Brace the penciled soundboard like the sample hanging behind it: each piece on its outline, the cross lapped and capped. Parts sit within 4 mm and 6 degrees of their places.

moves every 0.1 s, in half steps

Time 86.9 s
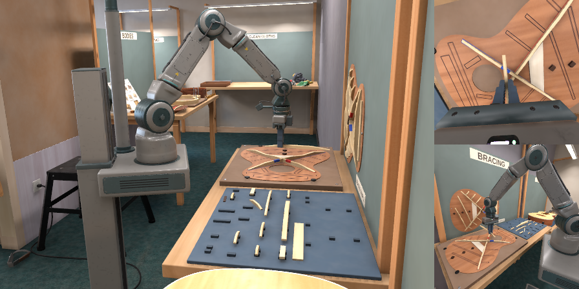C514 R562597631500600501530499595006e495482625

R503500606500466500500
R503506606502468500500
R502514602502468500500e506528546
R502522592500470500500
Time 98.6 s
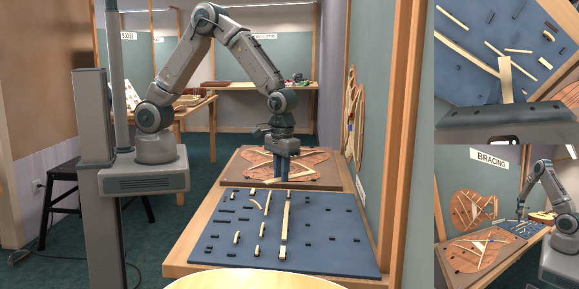C514 R546597535500600500453500588023e496480573

R502500608500536502500e495480569
R502500608500536502500
R502498608500536500500
R501498606500536500500
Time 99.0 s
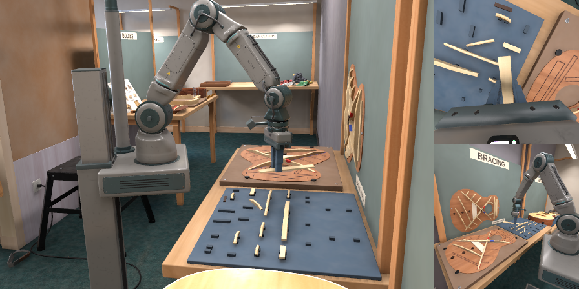C514 R547597558500600500478500598023e494477587

R501500606500536500500
R501508606500536500500
R501514604500536500500
R500524590500532500500
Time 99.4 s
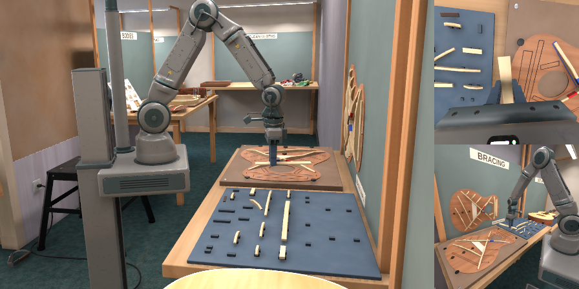C514 R547599581500600500504500600023e492475599

R500530576500528500500
R500530555502522500500
R500526537502516500500
R500518520500510500500
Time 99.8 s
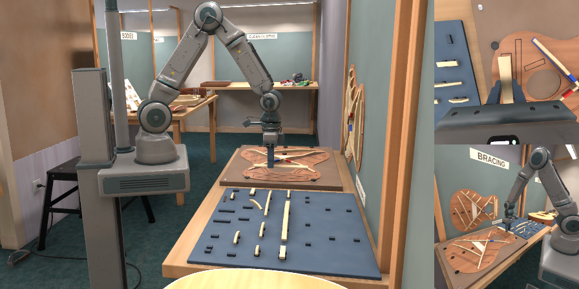C514 R547605591500600501519499598023e495477606

R500510510
R501504504500502500500
hold
hold
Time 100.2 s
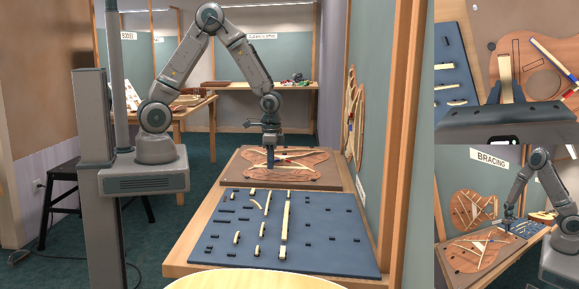C514 R547606592500600500521500598023e496478607

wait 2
R500510498
R497520497500500498500
R497526497
R498526498
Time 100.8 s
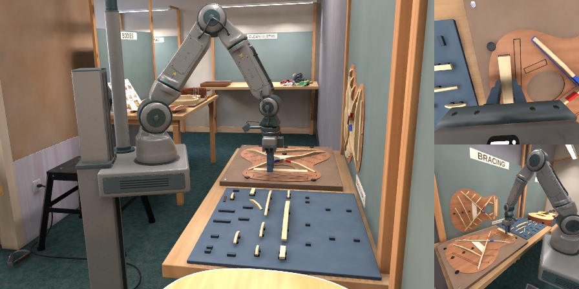C514 R547610592501600500521500598023e498479606

R500524500
R502520500
R500514500
R498510500
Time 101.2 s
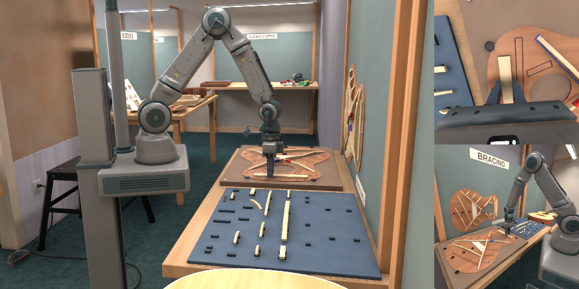C514 R547614592501600500521500598023e502482606

hold
hold
R500502500500498500511
hold
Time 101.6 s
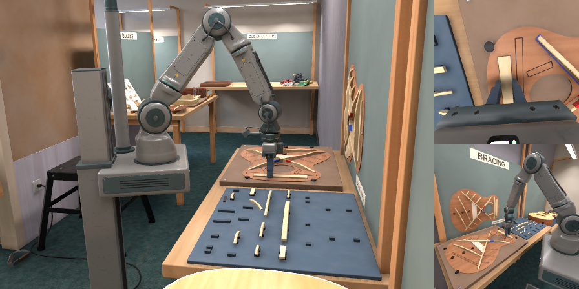C514 R547614592501600500520500598033e502482606

R500502498500500500500
hold
hold
hold
R500482498
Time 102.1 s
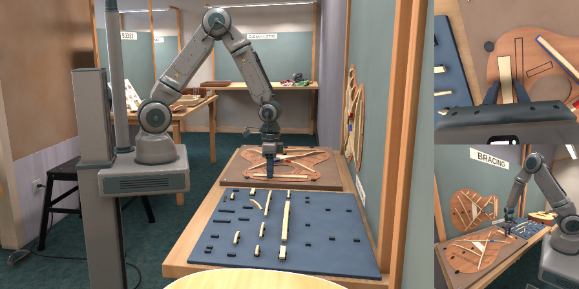C514 R547614592501600500520500598034e502482606

R500464498500502500500
R501454496500508500500
R502454489500518500500
R503458477500526500500
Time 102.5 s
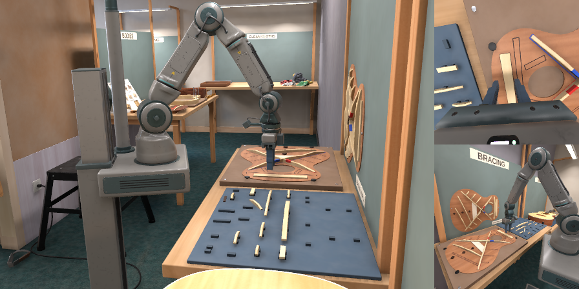C514 R547606591501600500527500596034e496478606

R500462465500532500500
R502470452500534500500
R502476446500534500500
R503484442500536502500
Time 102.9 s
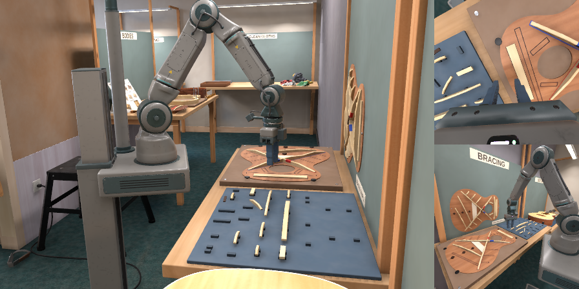C514 R547598580501600500552499586034e493475604

R501488440500536502500
R503494440500536500500e515508493
R503496440500536500500
R501498440498536500500
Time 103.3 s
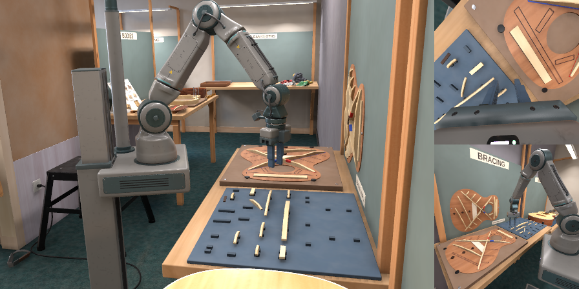C514 R548597567501600500573500569034e495477602

R501500438498536500500
R501500438500536500500
R503500440500534500500
R503500440500534500500
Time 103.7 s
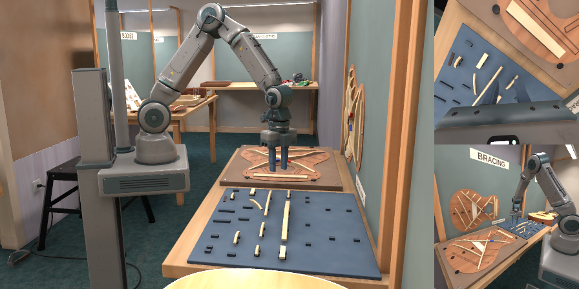C514 R548597554500600500588500547034e500479598

R503500440500536500500
R503502438500536500500
R503502438500536500500
R501500440500536500500
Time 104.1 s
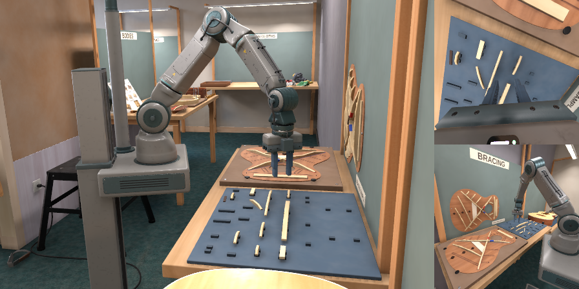C514 R549597541500600500598500522034e505483594

R501500440500536500500
R501500438500536500500
R503502440500534500500
R502502446500532500500
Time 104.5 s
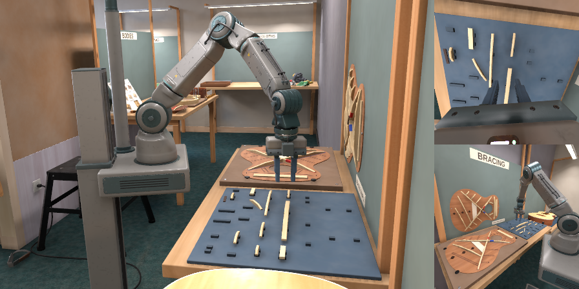C514 R549597528500600500600500496034e509488588

R502502452500528500500
R500500463500522500500
R500500473500516500500
R500500484500510500500
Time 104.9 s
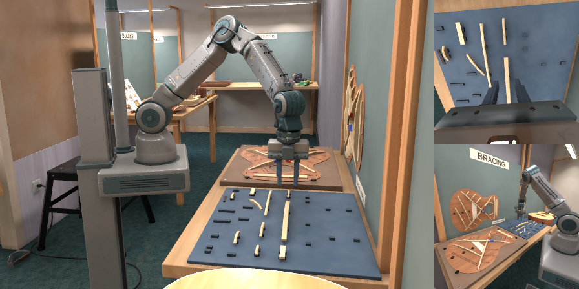C514 R549597521500600501598500482034e512491584

R502500491
R501500496
hold
hold
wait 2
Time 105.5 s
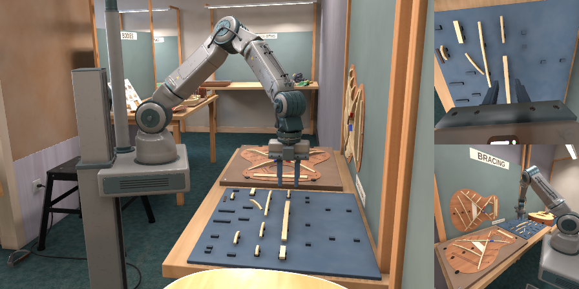C514 R550597520500600501598500480034e513492583

R497516497498502500490
R494532493
R494542491498500498500
R496540493
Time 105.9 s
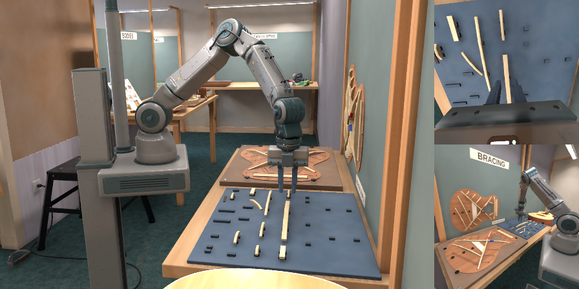C514 R549603519500600499598500480024e515494582

R497540497
R499538496e517522494
R500534498
R500526500
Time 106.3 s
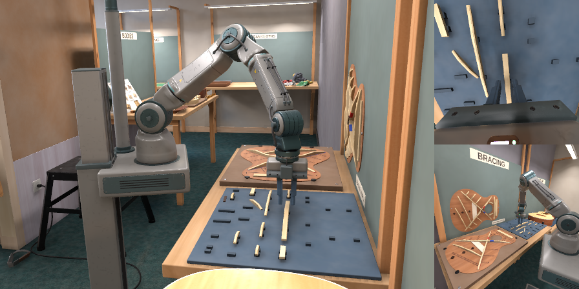C514 R549611518501600499598499480024e518499580

R500516500
R500512498
hold
hold
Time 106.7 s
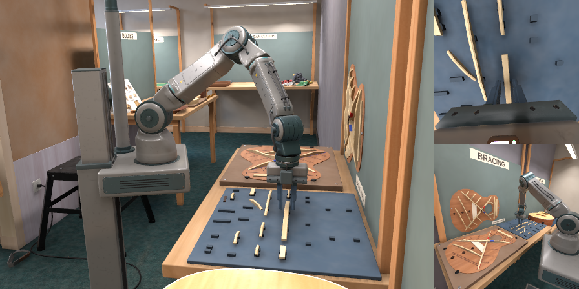C514 R549614518501600499598499480024e519500579

hold
hold
R500500500498500500484
hold
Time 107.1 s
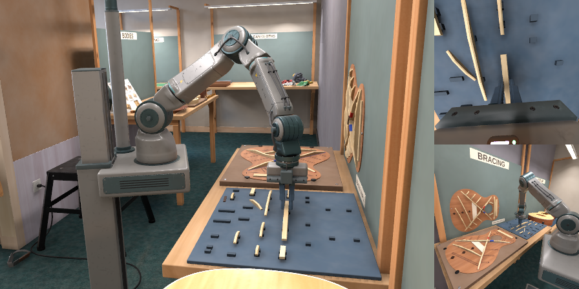C514 R549614518501600498598499480012e519500579

hold
hold
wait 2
R500480500
R500460502
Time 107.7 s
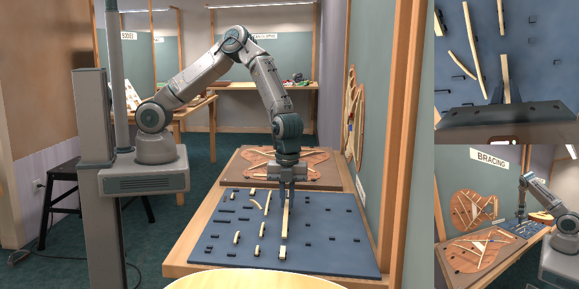C514 R549611518501600498598499480012e518499580

R500450508500492500500
R500452516502482500500
R497456531502474500500
R496462548500468500500
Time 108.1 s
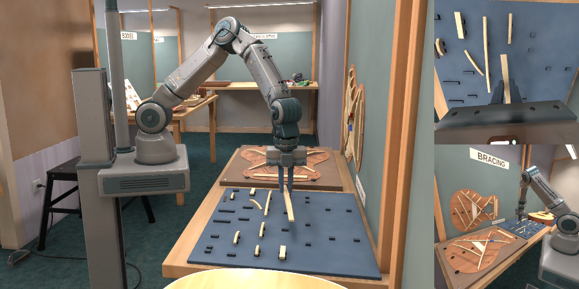C514 R548601523501600499600499494012e513492583

R497472560500466500500
R496480566500464500500
R495486569500464500500
R495490571500464500500
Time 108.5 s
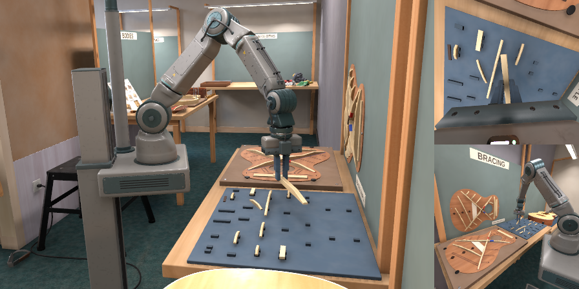C514 R547597537502600499598499521012e506484590

R495496571502464502500
R495498569502464502500
R495498571500466500500
R493498571500466500500
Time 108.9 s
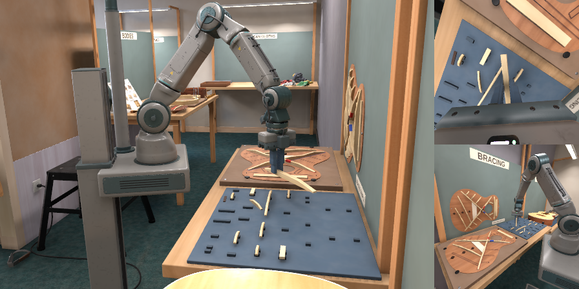C514 R546597550501600500590499543012e500479596

R493500571500464500500
R495500569500464502500
R495498571500464502500
R495498571502464500500
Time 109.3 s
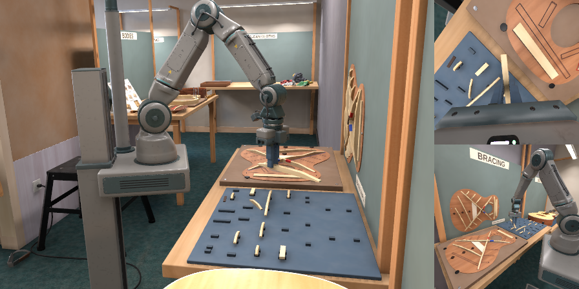C514 R545597567501600500574500568012e494476600

R495500569502464500500
R495502569500466500500
R495504571500466500500
R495506571500464500500e487496525
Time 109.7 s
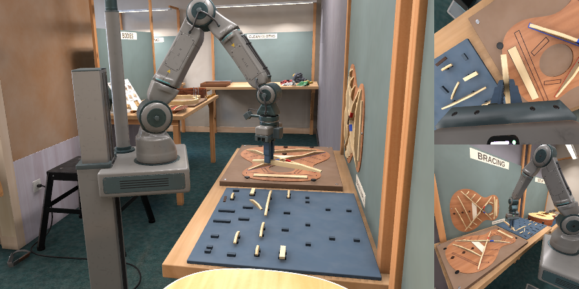C514 R544598582501600500554499584012e490474604

R492510567500464502500e493498526
R494514567500466500500
R497520558502468500500
R497522550502472500500
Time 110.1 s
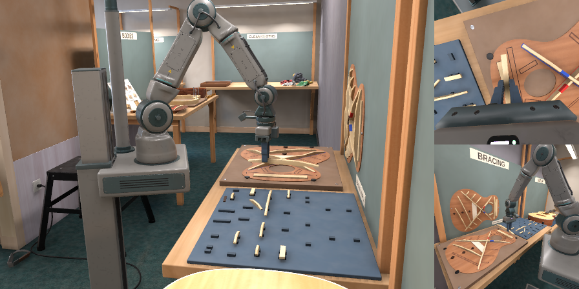C514 R543601596500600501531499595012e489474609

R498520537500478500500
R497516525500484500500
R497510515500490500500
R499506506
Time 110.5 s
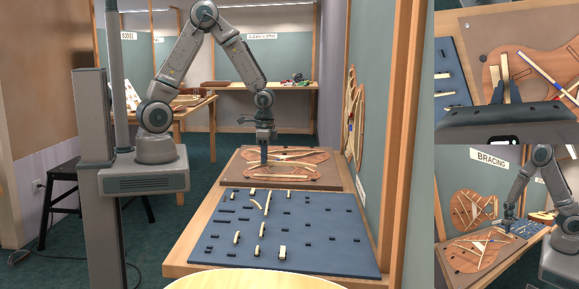C514 R542604600500600500521500598012e491475611

R501502504500498500500
hold
hold
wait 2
R498510498
